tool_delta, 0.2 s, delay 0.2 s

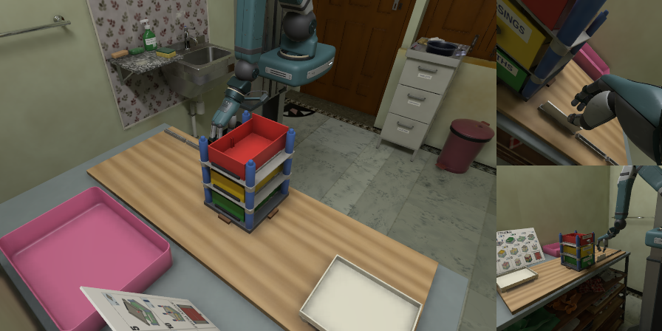R -72 545 793, -6 100 -6, -62 -8 -78, 16, tips 15 31 124, 24 62 126, 7 62 125. Base. Camera 1486, 1 63 78, 100 -2 0

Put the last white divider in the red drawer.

R501497534500500500501t500500500m500501500 B500500500
